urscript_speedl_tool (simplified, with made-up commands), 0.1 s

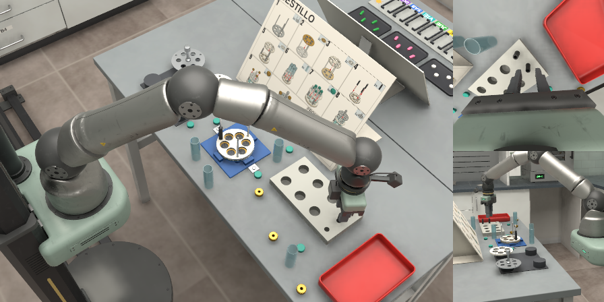R 272 1080 608, 0 100 0, 2 0 -100, 28. Base. Camera 2004, 0 81 59, 100 0 0

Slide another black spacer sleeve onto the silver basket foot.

speedl(in_tool([0.000, 0.000, 0.050, 0.00, 0.00, 0.00]), a=5)
rq_move(190)
set_base([0.000, 0.000, 0.00])
